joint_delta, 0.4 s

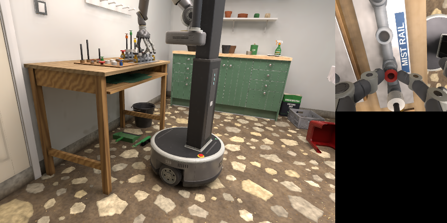R joints -35 37 -48 120 25 52 128, 499 -46 933, -6 0 -100, -100 0 6, 20, tips 0 -23 175, 30 94 176, 0 20 177, -30 102 174. Torso joints 802. Base. Camera -606 1357 999, 48 -81 -32, -85 -52 5

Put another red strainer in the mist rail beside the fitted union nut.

R504505506501510493496485t500506498i500500500m500490496r500507496 B500500500
